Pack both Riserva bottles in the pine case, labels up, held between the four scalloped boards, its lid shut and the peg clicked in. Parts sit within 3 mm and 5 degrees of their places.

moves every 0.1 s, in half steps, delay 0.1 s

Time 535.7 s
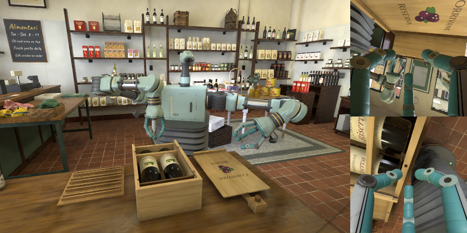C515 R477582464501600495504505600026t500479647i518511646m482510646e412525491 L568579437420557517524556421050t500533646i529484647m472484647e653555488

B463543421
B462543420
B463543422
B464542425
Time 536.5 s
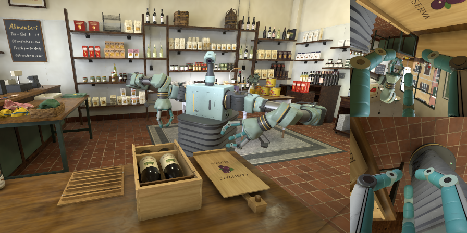C515 R486581504499600495545505589026t500479647i518511646m482510646e438526557 L558579442434557548489556418050t500533646i529484647m472484647e656555452

B481521461
B486515471
B492509483
hold
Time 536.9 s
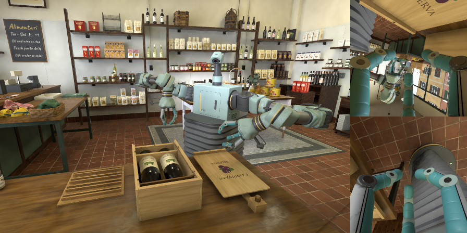C515 R489581510498600495551505586026t500479647i518511646m482510646e447526569 L556579443437557553483556419050t500533646i529484647m472484647e654555445

hold
hold
hold
hold
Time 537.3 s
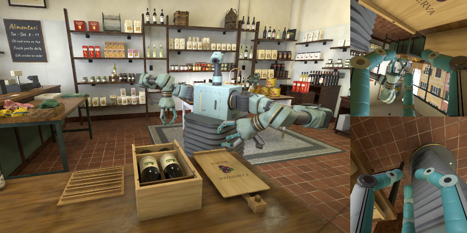C515 R488582510498600495551505586026t500479647i518511646m482510646e447525569 L556579443438557553483556419050t500533646i529484647m472484647e654555445

R504496502
hold
hold
hold
